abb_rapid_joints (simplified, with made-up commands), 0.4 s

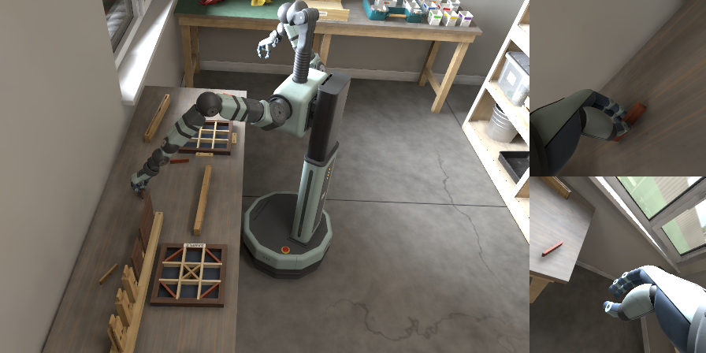R joints 151 -9 -60 125 -56 -6 -21, 424 -367 207, 0 0 -100, 100 0 0, 16, tips 13 25 104, 20 53 105, 5 54 105, -8 34 55. L joints 138 46 -31 86 -2 1 -14, 441 631 25, 0 0 -100, -75 -66 0, 3, tips 13 -31 104, 20 -47 106, 5 -46 106, -8 -34 50. Torso joints 664. Base. Camera -519 1458 1277, 31 -65 -69, -87 -49 7
T_ROB_R: MoveAbsJ [151.2,-9.1,-60.5,124.7,-56.2,-6.3,-21.2], v10, fine, tool0;
T_ROB_R: g_MoveTo 16.0;
T_ROB_R: Set_thumb [12.6,25.0,104.0];
T_ROB_R: Set_index [19.7,53.5,105.0];
T_ROB_R: Set_middle [5.1,53.6,104.9];
T_ROB_R: Set_ring [-8.3,33.8,55.2];
T_ROB_L: MoveAbsJ [138.0,46.3,-31.1,85.6,-2.3,0.8,-13.7], v10, fine, tool0;
T_ROB_L: g_MoveTo 3.4;
T_ROB_L: Set_thumb [12.9,-30.6,104.4];
T_ROB_L: Set_index [19.9,-46.8,105.7];
T_ROB_L: Set_middle [5.0,-46.4,105.7];
T_ROB_L: Set_ring [-8.3,-33.8,50.3];
Set_torso [664.1];
Set_base [0.0,0.0,0.0];

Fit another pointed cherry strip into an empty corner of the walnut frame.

T_ROB_R: MoveAbsJ [151.2,-9.0,-60.5,124.6,-56.2,-6.3,-21.2], v10, fine, tool0;
T_ROB_R: g_MoveTo 16.3;
T_ROB_R: Set_thumb [12.7,25.0,103.9];
T_ROB_R: Set_index [19.7,53.0,105.0];
T_ROB_R: Set_middle [5.1,53.1,104.9];
T_ROB_R: Set_ring [-8.6,33.4,55.5];
T_ROB_L: MoveAbsJ [147.3,38.8,-34.0,94.1,3.0,0.1,-7.9], v150, fine, tool0;
T_ROB_L: g_MoveTo 0.0;
T_ROB_L: Set_thumb [13.8,-42.5,100.3];
T_ROB_L: Set_index [18.8,-40.2,103.5];
T_ROB_L: Set_middle [4.9,-40.3,102.8];
T_ROB_L: Set_ring [-8.3,-34.3,48.5];
Set_base [-0.2,0.0,0.0];
